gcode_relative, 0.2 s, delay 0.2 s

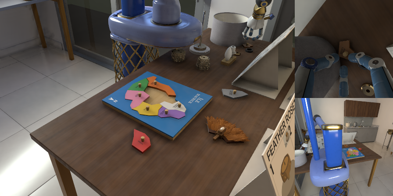R 378 406 73, -17 37 -91, 35 -84 -41, 23, tips 0 -20 146, 17 10 146, -17 10 147. Base. Camera 759 -1016 602, -51 63 -58, 78 63 0

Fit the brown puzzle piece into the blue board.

G91 G1 X0.5 Y0.4 Z-0.5
